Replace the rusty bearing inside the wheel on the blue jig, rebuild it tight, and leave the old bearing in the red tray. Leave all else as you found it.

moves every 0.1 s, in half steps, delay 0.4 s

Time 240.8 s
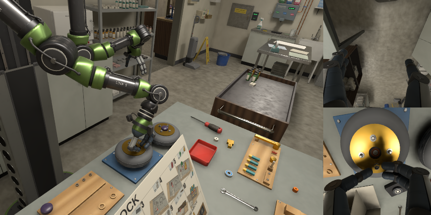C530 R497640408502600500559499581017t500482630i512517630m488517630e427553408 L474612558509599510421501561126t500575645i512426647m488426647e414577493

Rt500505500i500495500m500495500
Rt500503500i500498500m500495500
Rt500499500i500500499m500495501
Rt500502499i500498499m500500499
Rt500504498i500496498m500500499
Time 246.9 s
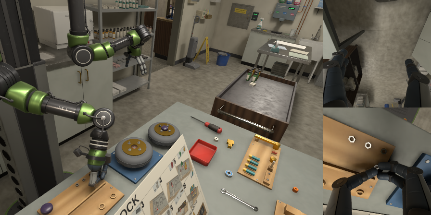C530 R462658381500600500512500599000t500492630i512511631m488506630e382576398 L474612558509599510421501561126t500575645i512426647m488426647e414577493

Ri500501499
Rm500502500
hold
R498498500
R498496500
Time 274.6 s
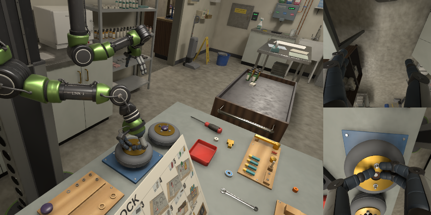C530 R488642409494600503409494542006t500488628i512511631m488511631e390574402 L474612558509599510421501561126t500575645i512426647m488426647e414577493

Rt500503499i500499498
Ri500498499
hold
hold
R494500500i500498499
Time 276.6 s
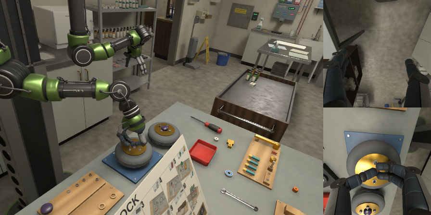C530 R487637409494600503409493542000t500491628i512506630m488506630e389574401 L474612558509599510421501561126t500575645i512426647m488426647e414577493

Rt500501500
Rt500501500i500499500
R498502498t500500501i500500501m500501500
R498508498t500496501i500505501m500505501
R498516496t500491501i500510501m500510501
R496524496t500490501i500511501m500511501
R496530496t500493501m500508501
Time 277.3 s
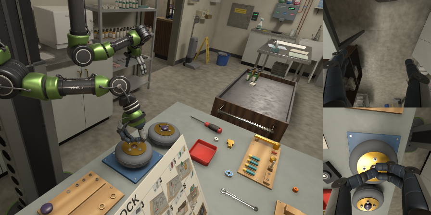C530 R487633409494600503409493542000t500493628i512504629m488504629e389574401 L474612558509599510421501561126t500575645i512426647m488426647e414577493

R496534498
R496532498
R496526498
R498518498
R498512500
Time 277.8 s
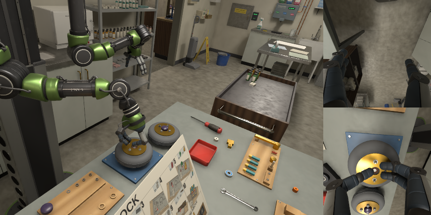C530 R487637409494600503409493542013t500484629i512515631m488515630e389574401 L474612558509599510421501561126t500575645i512426647m488426647e414577493

R498508500
R496508500
hold
Rt500498502
Rt500497503
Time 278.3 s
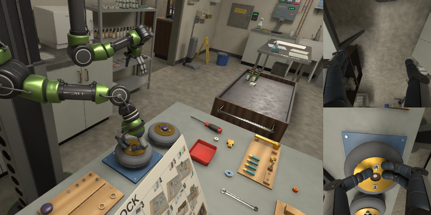C530 R487642409494600503409493542015t500484628i512516631m488516631e389574401 L474612558509599510421501561126t500575645i512426647m488426647e414577493

hold
Rt500501503i500495500m500496500
R494506502t500503502m500495500
Ri500495500m500495500
R492506502t500503501i500494500m500495500
Rt500498502i500495500m500495500
Rt500497502i500494500m500495500
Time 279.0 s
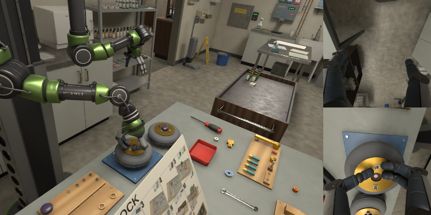C530 R487642408495600503409494542011t500486628i512514631m488515631e389574401 L474612558509599510421501561126t500575645i512426647m488426647e414577493

Ri500500499m500495500
R494506500t500501500i500498498m500500499
Rt500503499i500498497m500500498
Ri500497499m500500499
Rt500502500
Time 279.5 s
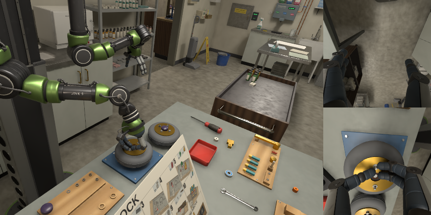C530 R487642409494600503409493542002t500488628i512508632m488507631e389574401 L474612558509599510421501561126t500575645i512426647m488426647e414577493

R494502500i500496499
R494500500
R494498500i500496498
R496496498
R496494498
R498492498
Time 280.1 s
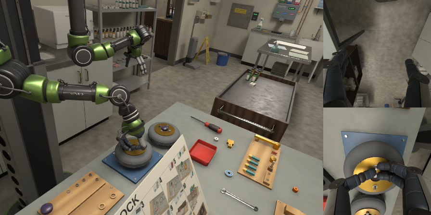C530 R487642409494600503409493542001t500489628i512509631m488506630e389574401 L474612558509599510421501561126t500575645i512426647m488426647e414577493

R498488500
R498486500
R498482500
R496480498
R498470498
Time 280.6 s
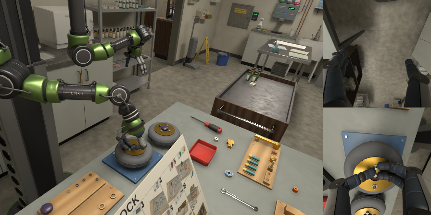C530 R487642409494600503409493542001t500489628i512508631m488506630e389574401 L474612558509599510421501561126t500575645i512426647m488426647e414578493

R498460500
R498462500
R496474500
hold
hold
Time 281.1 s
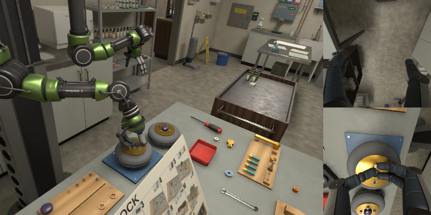C530 R487637409494600503409493542001t500489628i512508631m488506630e389574401 L474612558509599510421501561126t500575645i512426647m488426647e414577493

hold
R487500485498512500500
R472500468498524500500
R449500443496542500500
R431500422496554498500
R414500402496564498500
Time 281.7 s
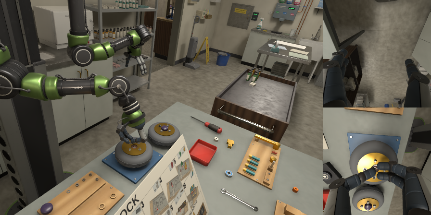C530 R487633409494600503409493542001t500489628i512508631m488506630e388574401 L474612558509599510421501561126t500575645i512426647m488426647e414577493

R405500390494566498500
R399500386494568498500
R399506386494568498500
R406528392496568498500
R418556407496568500500
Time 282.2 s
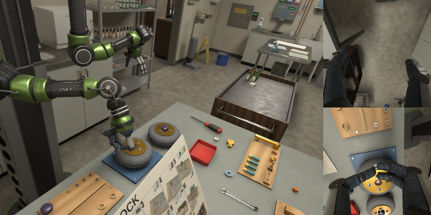C530 R476633397495600503426495567001t500489628i512508631m488506630e380576399 L474612558509599510421501561126t500575645i512426647m488426647e414577493

R444584438496566500500
R470600468496564500500
R489592489496556498500
R498572496496544498500
R498550500498526498500
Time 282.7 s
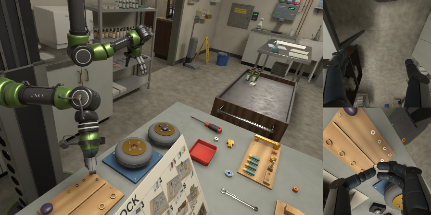C530 R457637373498600502468498595001t500489628i512508631m488506630e366578397 L474612558509599510421501561126t500575645i512426647m488426647e414577494

R498534500
R496522502500504500500t500503498i500497499
R498514500
hold
hold
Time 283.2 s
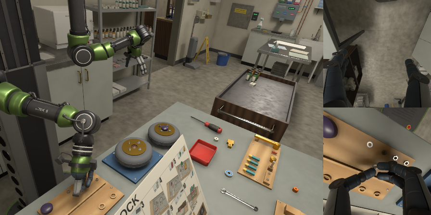C530 R453655369500600500505500600001t500489628i512508631m488506630e371577397 L474612558509599510421501561126t500575645i512426647m488426647e414577494

hold
Rt500502499i500498499
Rt500501500i500499500
Rt500499500i500501500m500501500
Rt500498500i500502500m500503500
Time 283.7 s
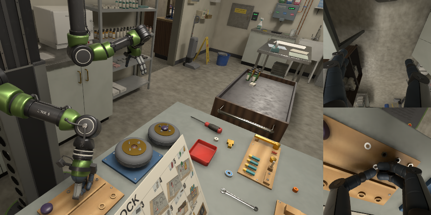C530 R453658369500600500507500600001t500490628i512508631m488506630e372577397 L474612558509599510421501561126t500575645i512426647m488426647e414577493

Rt500496500i500504500m500504500
Rt500495500i500506500m500505500
Rt500494501i500511500m500509501
Rt500495501i500511500m500508501
Rt500496501i500507500
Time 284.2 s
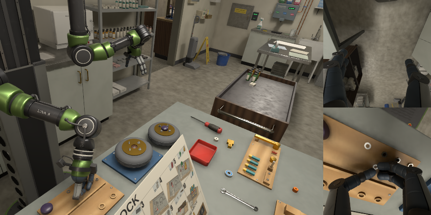C530 R453658369500600500507500600002t500488628i512509631m488507630e372577397 L474612558509599510421501561126t500575645i512426647m488426647e414577493

Rt500496501i500501500m500503500
Ri500498500
Rt500497502
R496498500
hold
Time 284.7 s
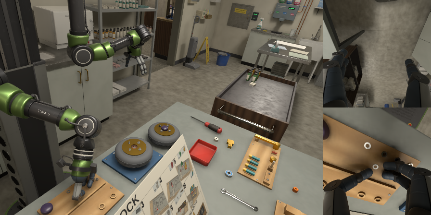C530 R453658369500600500507500600020t500482629i512520631m488517631e372577397 L474612558509599510421501561126t500575645i512426647m488426647e414577493

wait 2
R498482500500494500500t500501500i500499500m500499500
R498458500500488500500t500504498i500497499m500498499
R498424500500480498500m500497499
R500398502500476500500t500504498
R511380515500472500500t500500501i500499500m500500501
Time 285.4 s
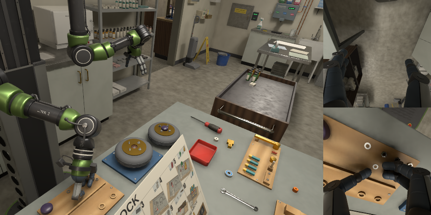C530 R453658369500600500507500600021t500480630i512518631m488518630e372577397 L474612558509599510421501561126t500575645i512426647m488426647e414577493

R526378536500470500500t500502500i500498500m500499500
R552410567500468500500t500499502i500500501m500501501
R576450595500468500500t500499501
R591482612500470500500
R597494620502470500500i500501500
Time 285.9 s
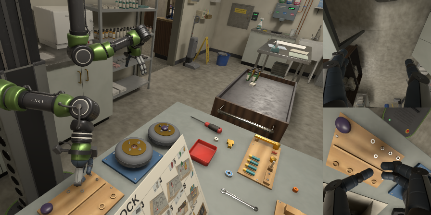C530 R454639370500600500491500600014t500484628i512515630m488515630e367577397 L474612558509599510421501561126t500575645i512426647m488426647e414577493

R597498620502470500500
R597498620502468500500
R595498620502470498500
R593498618502470498500
R580504601502470498500
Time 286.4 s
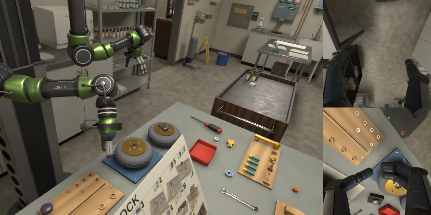C530 R471631391500600499468501595015t500483630i512516631m488516631e378577399 L474612558509599510421501561126t500575645i512426647m488426647e414577493

R563512580500470498500
R539522551500474498500
R520526527500480498500
R505520510502488500500
hold
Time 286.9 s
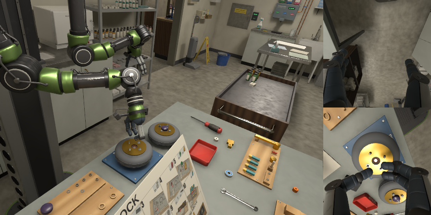C530 R491631416499600500448500585016t500483630i512516631m488516631e398571407 L474612558509599510421501561126t500575645i512426647m488426647e414577493

hold
R496500498
hold
hold
hold
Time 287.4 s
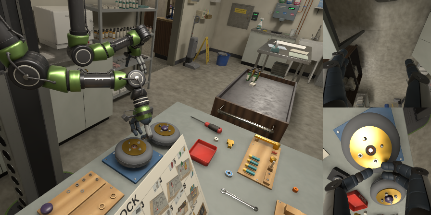C530 R495635421500600500438500579016t500483630i512516631m488516631e403569409 L474612558509599510421501561126t500575645i512426647m488426647e414577493

R496508498502500500500
R496516496506500502500
R496526496508500506500
R498530496510500507500
R498528498
R496522498
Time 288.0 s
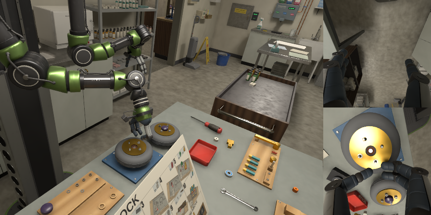C530 R495636421499600501438499579016t500483630i512516631m488516631e403569409 L474612558509599510421501561126t500575645i512426647m488426647e414577493

R496514498
R496508498
R496508500
hold
hold
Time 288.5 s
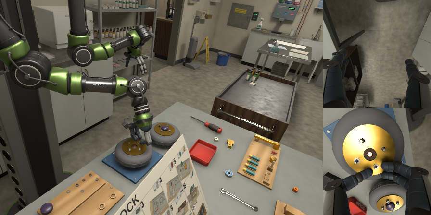C530 R495642420496600505438493579015t500483629i512516631m488516631e405568409 L474612558509599510421501561126t500575645i512426647m488426647e414577493

Rt500498502
hold
Rt500498503
Rt500503502i500495500m500495500
hold
R494506502t500504501i500495500m500495500
Rt500499501i500495500m500495500
Ri500495500m500495500
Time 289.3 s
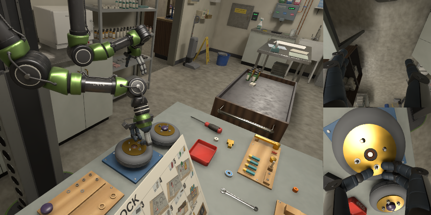C530 R495642420497600505439494579015t500484628i512516631m488516631e405568409 L474612558509599510421501561126t500575645i512426647m488426647e414577493

Ri500495500m500495500
Ri500499500m500498500
Rt500502500i500500499m500500499
Rt500503499i500499499m500500499
hold
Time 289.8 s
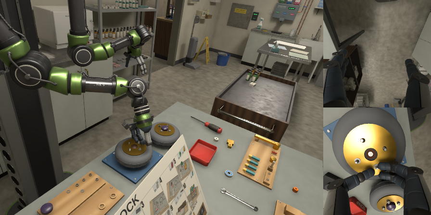C530 R496642420497600505438494579005t500487628i512509631m488509631e405568409 L474612558509599510421501561126t500575645i512426647m488426647e414577493

Rt500503499i500498499m500499499
hold
hold
hold
hold
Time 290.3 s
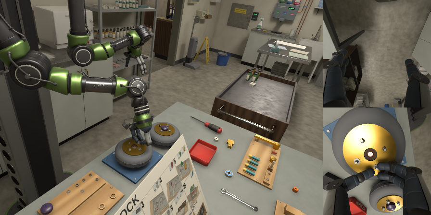C530 R496642420496600505438494579004t500487628i512508630m488507630e405568409 L474612558509599510421501561126t500575645i512426647m488426647e414577493

hold
hold
hold
hold
hold
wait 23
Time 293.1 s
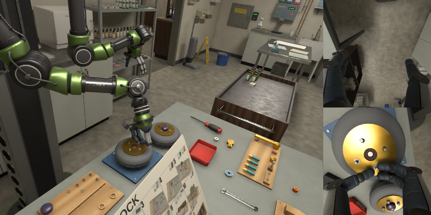C530 R496642420496600505439494579003t500487628i512508630m488506629e405568409 L474612558509599510421501561126t500575645i512426647m488426647e414577493

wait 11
R494502502
R494498502
R494496500
R494494500
R496492500
R496490500
R498488500t500501500i500499500m500499500
R498486498t500501502i500498501m500498501
R498482498t500502502i500498501
R496476498t500503502i500498501
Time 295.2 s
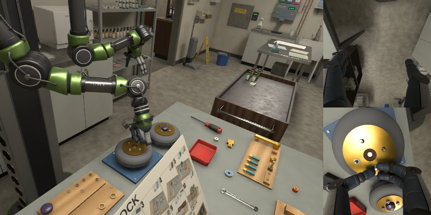C530 R495642420496600505439493579001t500489628i512507630m488506629e404568409 L474612558509599510421501561126t500575645i512426647m488426647e414577493

R496466500t500504501
R496458500t500501500
R496466500t500502498i500498499m500497499
Rt500503498i500497499
R498494500t500503498i500497498
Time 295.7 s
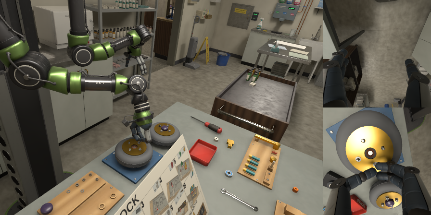C530 R495638420496600505438494579000t500491629i512505631m488505630e404568408 L474612558509599510421501561126t500575645i512426647m488426647e414577493

Rt500501499i500499499m500499500
hold
hold
R498504500t500499500i500501500m500501500
R498510500t500496501i500506501m500506501
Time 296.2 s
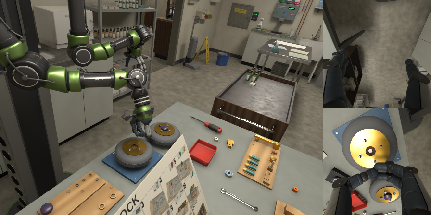C530 R495633420496600505439493579000t500493629i512503630m488503630e403569408 L474612558509599510421501561126t500575645i512426647m488426647e414577493

R498520500t500492501i500511501m500511501
R498528500t500491501i500512501m500512501
R498534500i500508500
R498536500
R498530500
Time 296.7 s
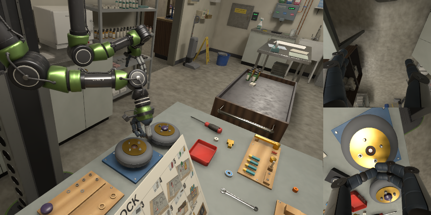C530 R495634420496600505438493579000t500491629i512506630m488506630e404568408 L474612558509599510421501561126t500575645i512426647m488426647e414577493

R498522500i500501500
R498514498m500500499
R498510498
hold
hold
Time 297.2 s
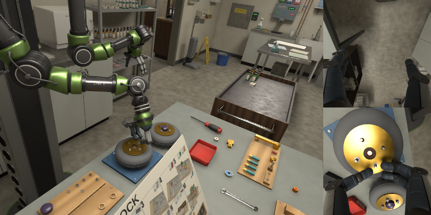C530 R495641421496600505438493579015t500483630i512515631m488516631e405568409 L474612558509599510421501561126t500575645i512426647m488426647e414577493

R496506500502500502500t500498502
hold
hold
Rt500497503
R494506502t500503502i500495500m500495500
hold
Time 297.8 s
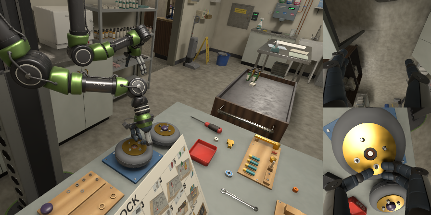C530 R496642420496600505438494579014t500485628i512516631m488516630e405567409 L474612558509599510421501561126t500575645i512426647m488426647e414577493

Rt500503501i500495500
Rt500498501i500495500m500495500
Ri500495500m500495500
Ri500500499m500495500
Ri500501499m500495500
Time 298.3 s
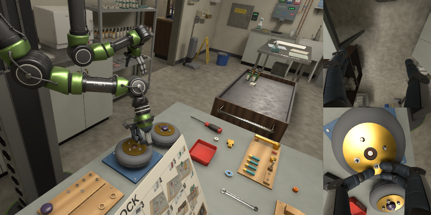C530 R496642420496600505439493579008t500487628i512512631m488512630e406567409 L474612558509599510421501561126t500575645i512426647m488426647e414577493

Rt500500501i500498499m500500499
Rt500502500i500496499m500500499
hold
hold
hold
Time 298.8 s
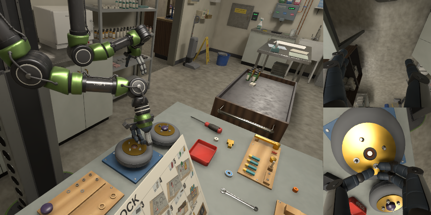C530 R496642421496600506439493579005t500486628i512510630m488506630e406567409 L474612558509599510421501561126t500575645i512426647m488426647e414577493

hold
hold
hold
hold
hold
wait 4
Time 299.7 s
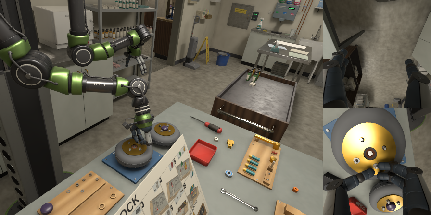C530 R496642420496600506439493579004t500486628i512509631m488506630e406567409 L474612558509599510421501561126t500575645i512426647m488426647e414577493

Ri500496498
hold
hold
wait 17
Ri500496498
Ri500496497
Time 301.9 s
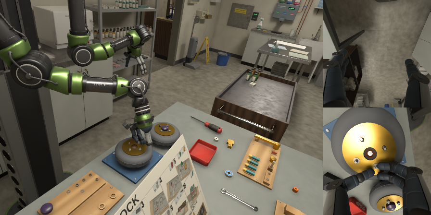C530 R496642420496600506439493579004t500486628i512509631m488506630e406567409 L474612558509599510421501561126t500575645i512426647m488426647e414577493

hold
Rt500501501
hold
hold
hold
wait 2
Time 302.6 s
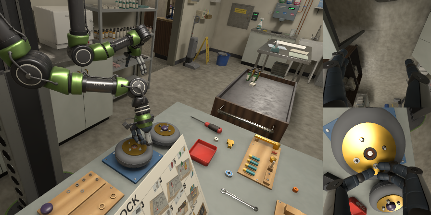C530 R496642420496600506439493579004t500486628i512509631m488506630e406567409 L474612558509599510421501561126t500575645i512426647m488426647e414577493

hold
hold
hold
hold
R494502502
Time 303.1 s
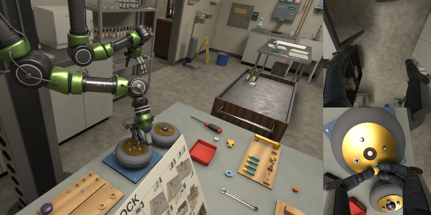C530 R496642420496600506439493579004t500486628i512509630m488506630e406567409 L474612558509599510421501561126t500575645i512426647m488426647e414577493

R494500502
R494496500
R496496500t500503499i500498500
R496494500
R496492500
